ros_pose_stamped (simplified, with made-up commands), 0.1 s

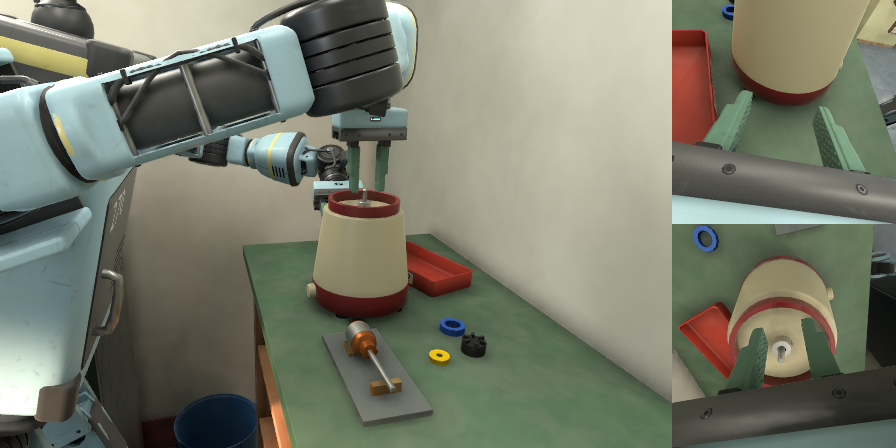R 470 -1 229, 1 0 -100, -100 -5 -1, 34. L 492 189 94, -6 -88 -47, -100 8 -1, 60. Base. Camera 221 -727 399, 25 92 -30, 97 -25 3
right_pose: {position: {x: 0.4699, y: -0.0012, z: 0.2286}, orientation: {x: -0.723, y: 0.691, z: -0.004, w: 0.003}}
right_gripper: {position: 0.0340}
left_pose: {position: {x: 0.4916, y: 0.1891, z: 0.0945}, orientation: {x: 0.579, y: -0.632, z: 0.353, w: 0.374}}
left_gripper: {position: 0.0598}
base: {forward: 0.0000, left: 0.0000, turn_left: 0.000}

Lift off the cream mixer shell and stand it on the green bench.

right_pose: {position: {x: 0.4345, y: 0.0271, z: 0.2336}, orientation: {x: -0.714, y: 0.701, z: -0.001, w: 0.002}}
left_pose: {position: {x: 0.4916, y: 0.1888, z: 0.0936}, orientation: {x: 0.580, y: -0.632, z: 0.352, w: 0.375}}
base: {forward: 0.0000, left: 0.0001, turn_left: 0.000}
